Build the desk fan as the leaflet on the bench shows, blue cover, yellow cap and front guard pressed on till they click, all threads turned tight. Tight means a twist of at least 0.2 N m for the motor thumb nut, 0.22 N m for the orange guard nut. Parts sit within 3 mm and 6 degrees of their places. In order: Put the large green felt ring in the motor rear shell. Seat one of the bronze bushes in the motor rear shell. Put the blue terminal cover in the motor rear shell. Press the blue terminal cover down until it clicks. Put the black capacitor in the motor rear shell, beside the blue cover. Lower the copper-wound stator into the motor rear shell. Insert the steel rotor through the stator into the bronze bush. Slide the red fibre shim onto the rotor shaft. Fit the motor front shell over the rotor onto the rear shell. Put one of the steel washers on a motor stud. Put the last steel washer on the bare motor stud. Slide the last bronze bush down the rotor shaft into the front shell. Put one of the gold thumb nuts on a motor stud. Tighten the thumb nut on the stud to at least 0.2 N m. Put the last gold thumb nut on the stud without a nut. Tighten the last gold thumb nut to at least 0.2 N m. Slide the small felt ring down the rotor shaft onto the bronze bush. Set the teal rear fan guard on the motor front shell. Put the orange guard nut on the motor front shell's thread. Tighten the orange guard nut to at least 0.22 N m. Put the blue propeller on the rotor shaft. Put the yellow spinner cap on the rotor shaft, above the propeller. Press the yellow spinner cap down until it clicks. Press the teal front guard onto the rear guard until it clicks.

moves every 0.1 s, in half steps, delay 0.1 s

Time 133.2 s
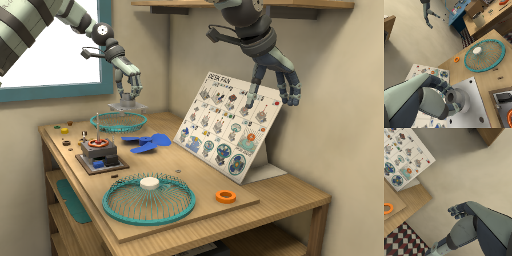C517 R539538424499600500586501551081t513490603i518589604m503590605r489590602e452477397 L450558523502600500411502545023t514479605i519443606m505444605r492463547e391478496

L400484488498502500500
L423506491
L448530494500502502500
L475544497
L493550497t501479493m500509497
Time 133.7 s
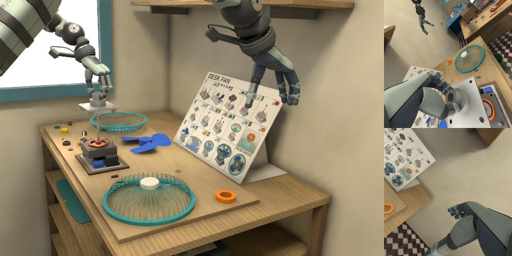C517 R539538424499600500586501551081t513490603i518589604m503590605r489590602e452477397 L430560521502600499411502546023t514479605i519443606m505444605r492463547e382471492

L500550498
L498550498
L497548496
L499542496
L500524498
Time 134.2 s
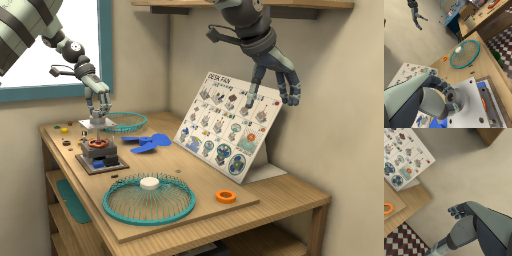C517 R539538424499600500586501551081t513490603i518589604m503590605r489590602e452477397 L430574521501600499411502546023t513479604i519443606m505444605r492463547e387477497

hold
hold
hold
hold
L497498496502504500500
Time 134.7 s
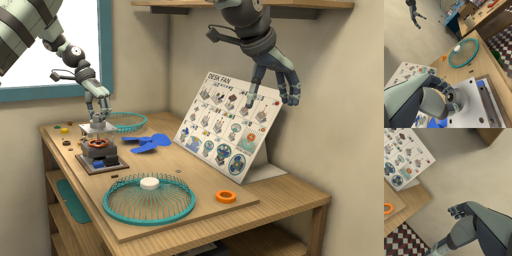C517 R539538424499600500586501551081t513490603i518589604m503590605r489590602e452477397 L430576521501600499411502546023t513479604i519443606m505444605r492463547e388478499

L500500498502506500500
L500504498
L500506498500502500500
L497506496
L497504496
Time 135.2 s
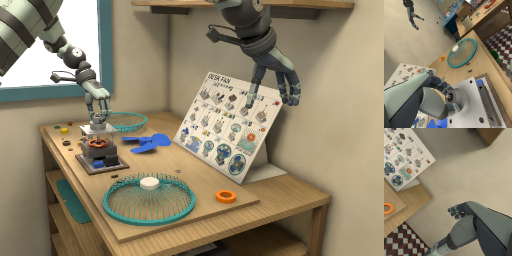C517 R539539424499600500586501551081t513490603i518589604m503590605r489590602e452477397 L430577521501600500413501549023t513479604i519443606m505444605r492463547e389479499

hold
Lt500479493m501509497
hold
hold
L500510498500498500500
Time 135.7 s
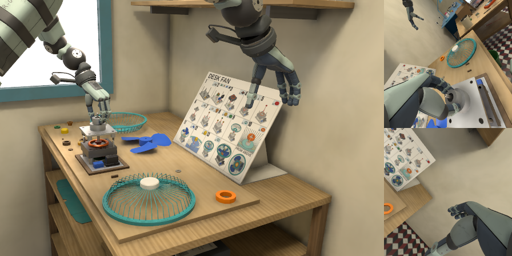C517 R539538424499600500586501551081t513490603i518589604m503590605r489590602e452477397 L430578521501600500413501549023t513479604i519443606m505444605r492463547e389480500

L500522498500496500500
L498528498
L498526498
L498520498
L498512498
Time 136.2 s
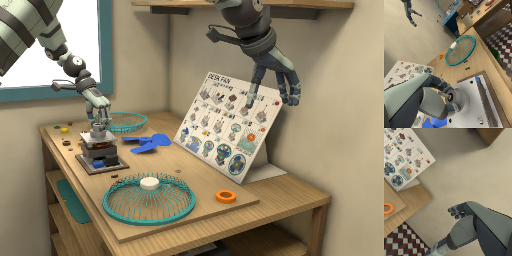C517 R539538424499600500586501551081t513490603i518589604m503590605r489590602e452477397 L430584521501600499412501547023t512479604i519443606m506444605r492463547e391483502

L497506496
Lt501484496i499510497m500507498
L500498498t500495499i500503499m500503499
L500498498t500501500i500499500m500499500
hold
Li499499500m500499500
Lt500500499m500499500
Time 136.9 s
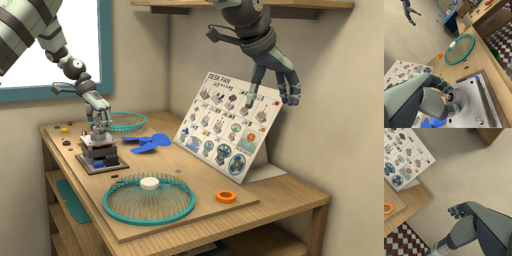C517 R539538424499600500586501551081t513490603i518589604m503590605r489590602e452477397 L430586521501600500412501547027t512481605i519441606m506442606r492463547e391484503

Lt500502500i500497500m500497500
Lt500506500i500494500m500493500r500501502
Lt500507500i500494500m500493500r500501504
Lt500505500i500496500r500501504
Lt500502500r500501505
Lr500501504
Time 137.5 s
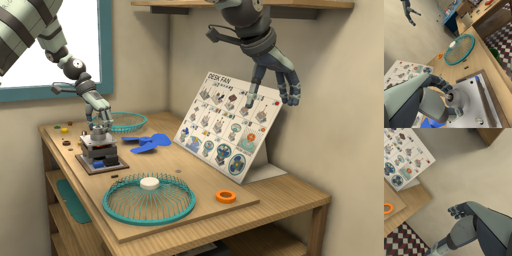C517 R539538424499600500586501551081t513490603i518589604m503590605r489590602e452477397 L430586521501600500412501548040t512488604i519434606m506434606r492465551e391484503

Lt500499500r500501503
Lr500501502
hold
Li501500500
hold
L498496498
L498478498
L500458498
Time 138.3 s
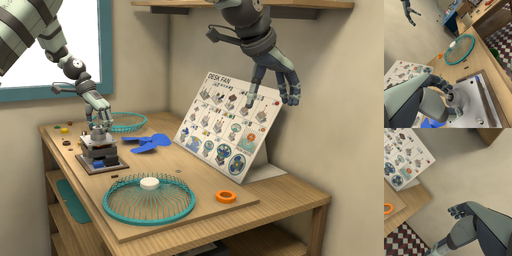C517 R539539424499600500586501551081t513490603i518589604m503590605r489590602e452477397 L430585521501600499412501548040t512487604i520434606m506434606r492466555e391484503

L499438496
L503426495
L525428491
L550442484
L573472477
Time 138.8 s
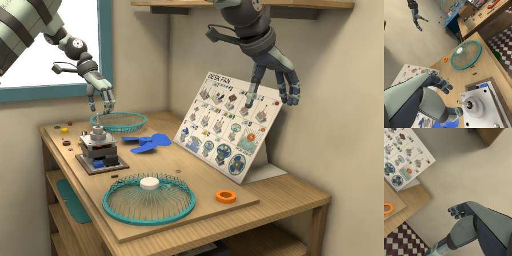C517 R539538424499600500586501551081t513490603i518589604m503590605r489590602e452477397 L433569520501600500412501547040t512487604i520434606m506434606r492466555e387476496

L583502477
L573536479
L552560483
L527564491
L507550496
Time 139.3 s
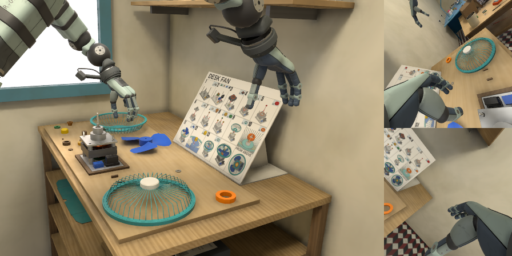C517 R539539424499600500586501551081t513490603i518589604m503590605r489590602e452477397 L451575515501600499412501548040t512487604i520434606m506434606r492466555e396480495

L498528498
hold
hold
hold
hold
Lt500503500i499497500m499504498
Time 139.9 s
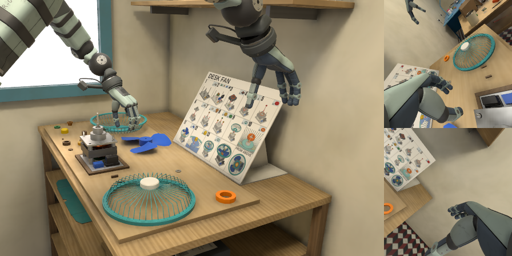C517 R539538424499600500586501551081t513490603i518589604m503590605r489590602e451477397 L452581515501600500412501548040t512487604i520434606m506434606r492466555e400485497

Lt500510501i497489501m499518489
Lt500518500i495482499m499524476
Lt501520499i495481498m500523465
Li495488497m501511470
Lm501504482
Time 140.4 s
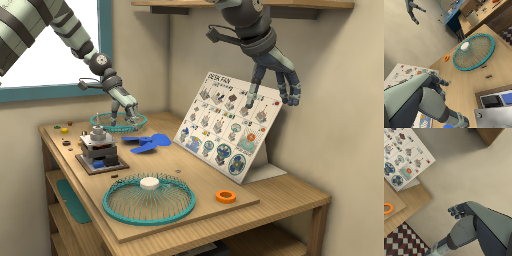C517 R539538424499600500586501551081t513490603i518589604m503590605r489590602e452477397 L452581515501600500412501548056t513507604i515413605m505462574r492466555e400484497

hold
hold
hold
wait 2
L517508493t499493501i500503500
L538518486t500490498i500507497
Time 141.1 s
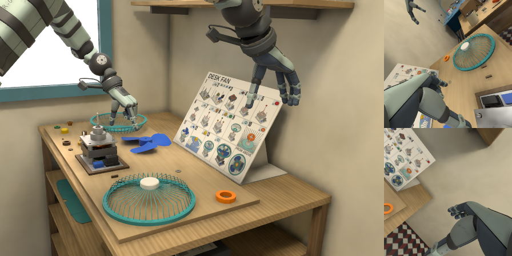C517 R539538424499600500586501551081t513490603i518589604m503590605r489590602e452477397 L452581515501600500412501547058t513510603i513415605m505464563r492466555e400484497

L562528482t500488492i500509492
L577536478t500489488i500508489
L585540475500502500500t500489489i500507488
L589542474t500490493i500508493
L587542474t501489497i501509496
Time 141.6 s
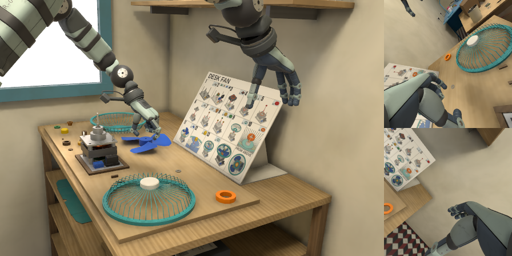C517 R539539424499600500586501551081t513490603i518589604m503590605r489590602e452477397 L471590510501600499413501549031t513491592i513430593m505464563r492466555e409494497

L585542475502500500500t500495499i500502499
L581542476t500497499i501504499m500500499r500500499
L573542477500502500500t500502500i500501500r499500500
L548542486t500499500i500504500r500500501
L521540494r500500501
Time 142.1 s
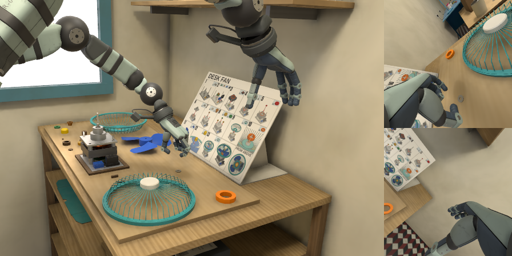C517 R539539424499600500586501551081t513490603i518589604m503590605r489590602e451477397 L492602504500600499413500549021t513484590i514437591m505463562r491466555e420513496

L505524497i500503500
Lt501493498i501508498m500500498r500500498
Lt500499500i500501500m500500501r500500499
Lm500500501
Lt500502501i499496501r500500501
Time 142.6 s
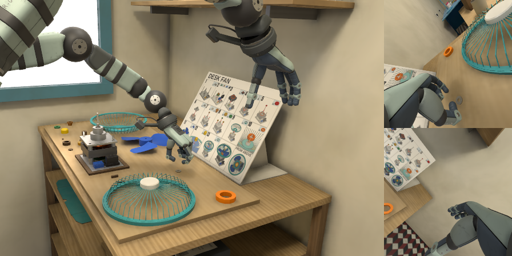C517 R539538424499600500586501551081t513490603i518589604m503590605r489590602e451477397 L494606504500600499413501549014t514480590i514442591m505464562r492466555e422520496

hold
hold
L496498501
hold
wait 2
L498510498
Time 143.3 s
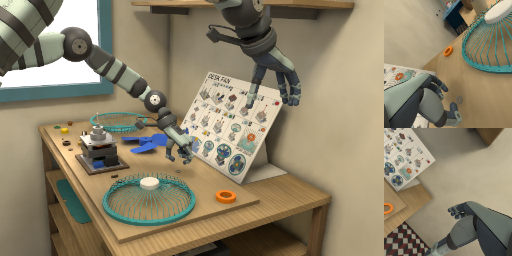C517 R539539424499600500586501551081t513490603i518589604m503590605r489590602e451477397 L494606504500600499413501549017t514481591i514439591m505463562r492466555e421520496

L497522496502500500500
L497528496
L498526498
L498520498
L498514498
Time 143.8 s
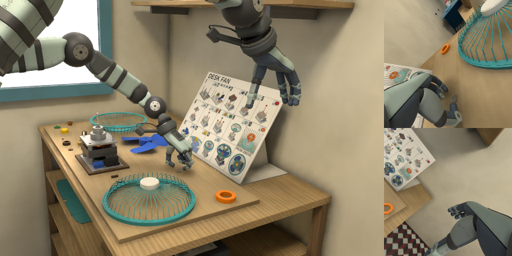C517 R539539424499600500586501551081t513490603i518589604m503590605r489590602e451477397 L494611504500600500413500550017t514481591i514439591m505463562r492466555e422524496

L498506498
hold
Lt500498500i500501501
Lt501495500i501504501
hold
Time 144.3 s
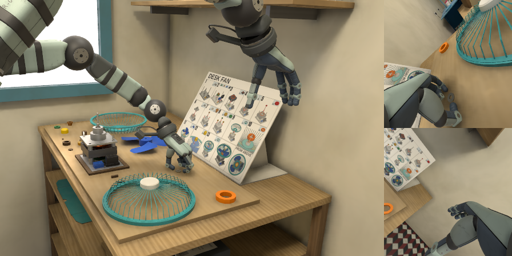C517 R539538424499600500586501551081t513490603i518589604m503590605r489590602e451477397 L494613504501600500413501549016t514481591i514440591m505463562r492466555e422525496

Li500505500
Li500505500
Lt500499500i500505500
Lt500498500i501505500
Lt500498500i501505500
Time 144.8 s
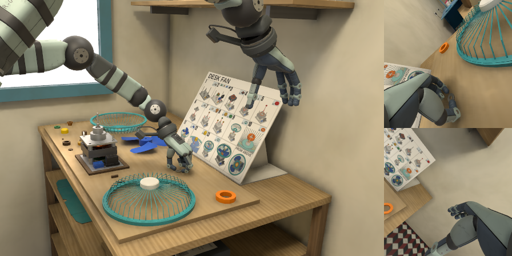C517 R539539424499600500586501551081t513490603i518589604m503590605r489590602e451477397 L495613504501600500413501549009t515476591i515446591m505463562r492466555e422525496

Lt500497500i501505500
Lt500497500i500505500
Lt500500499i500501499
Lt500498498i500503498m500500498r500500498
L496500501m500500497
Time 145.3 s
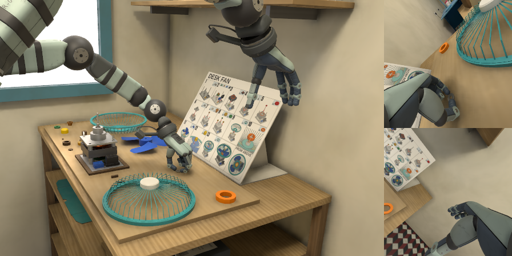C517 R539538424499600500586501551081t513490603i518589604m503590605r489590602e451477397 L494613504501600500413500549006t515474590i515449591m505463562r492466555e422525496

L496490501t501497499i501504499r500500497
L496478499m500500497
L498464498t500496499r500500498
L498458498i501504498m500500497r500500498
L498472498
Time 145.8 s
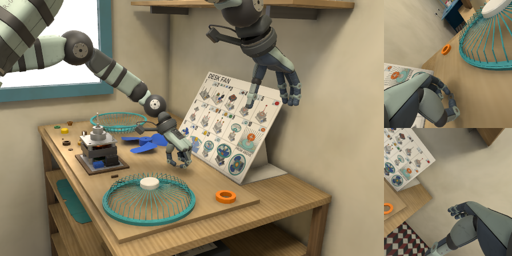C517 R539538424499600500586501551081t513490603i518589604m503590605r489590602e451477397 L494608504500600500413500549006t515475590i515449592m505463558r492466552e422522496

Lm500500497r500500498
L498498498
hold
L496496499500502500500m500499499r500499499
L478488502500508500500
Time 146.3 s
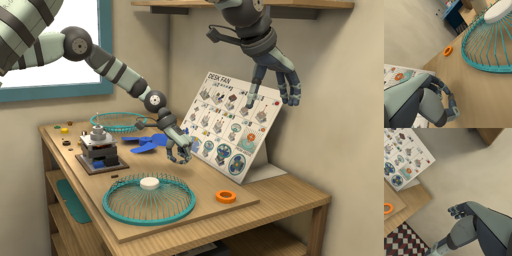C517 R539539424499600500586501551081t513490603i518589604m503590605r489590602e451477397 L494606504500600500413500550006t515475591i516449591m505463554r492466550e422519495

L457480509500516500500
L436470515500526500500
L422464520500534500500r500499499
L415462521500536500500
L413462522498536500500
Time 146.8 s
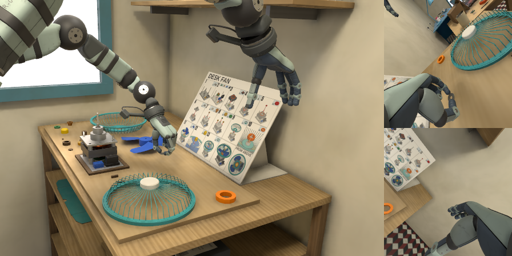C517 R539538424499600500586501551081t513490603i518589604m503590605r489590602e451477397 L480600508501600500426500567006t515475591i516449591m505462554r492465548e418512499

L414462519498536500500
L414462519500538500500
L414460519500538502500
L414462519500536502500
L414468519500534500500
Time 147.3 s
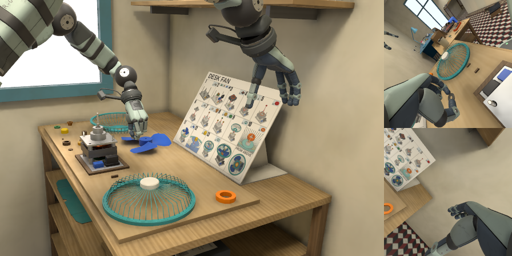C517 R539538424499600500586501551081t513490603i518589604m503590605r489590602e451477397 L458589514501600500452500588006t515475591i516449591m505462554r492464548e410504504

L420480518500534500500e471488520
L443504511498526502500
L468524504498516502500
L488524500500508502500
hold
